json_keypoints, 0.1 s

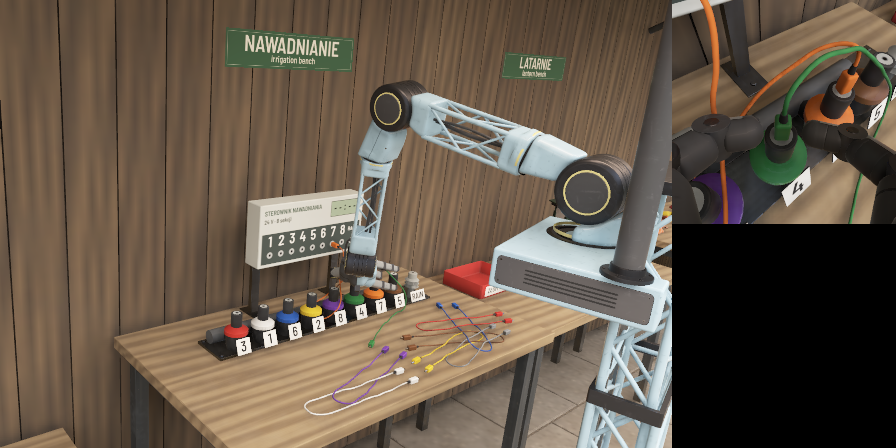R 783 -275 139, 48 -73 -49, -83 -56 3, 29, tips 0 -28 158, 30 125 156, 0 24 160, -30 121 160. Camera -219 1374 868, 53 -80 -28, -82 -57 8
{"arm": {"points": [725.8, -187.5, 198.5, 803.1, -261.0, 138.3, 762.6, -288.6, 140.0], "thumb": [0.0, -28.2, 157.8], "index": [30.3, 125.4, 156.4], "middle": [0.0, 24.2, 160.2], "ring": [-30.3, 120.9, 160.4]}}

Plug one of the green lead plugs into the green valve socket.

{"arm": {"points": [708.7, -165.4, 209.4, 785.4, -238.5, 148.0, 744.8, -266.0, 149.5], "thumb": [0.0, -28.7, 158.1], "index": [30.3, 124.2, 156.8], "middle": [0.0, 24.0, 160.3], "ring": [-30.3, 125.4, 156.6]}}
